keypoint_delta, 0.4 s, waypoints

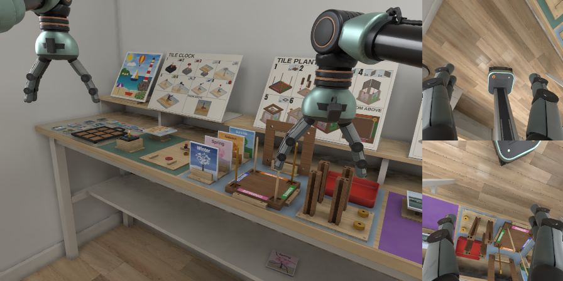R 212 199 491, 0 100 0, -97 0 22, 126, tips 0 -75 146, 12 74 147, -12 74 147. L -355 118 679, 0 100 0, 99 0 12, 126, tips 0 75 145, 12 -74 147, -12 -74 147. Base. Camera 1207, 1 31 95, 100 -4 0

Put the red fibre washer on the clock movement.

R500500500t500500500i500500500m500500500 L499500500 B580574471
